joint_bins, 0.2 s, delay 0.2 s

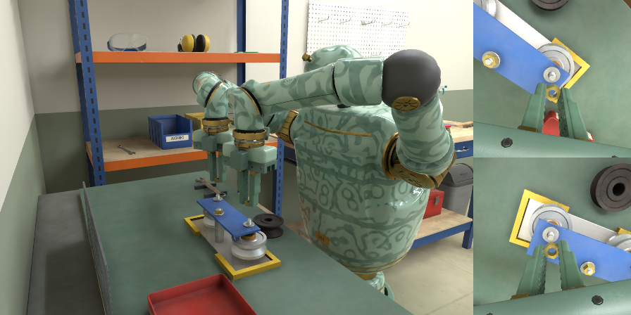R joints 133 25 -102 102 -94 103 -173, 460 -73 162, -1 2 -100, -56 83 2, 16. L joints 144 24 -117 104 152 -91 117, 466 98 161, 1 1 -100, -40 92 0, 16. Torso joints 236. Base. Camera 822 716 446, -45 -85 -26, -88 47 0

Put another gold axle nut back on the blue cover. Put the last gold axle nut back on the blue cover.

124 128 126 131 125 123 132 0 124 128 127 131 121 133 129 0 128 128 128 128
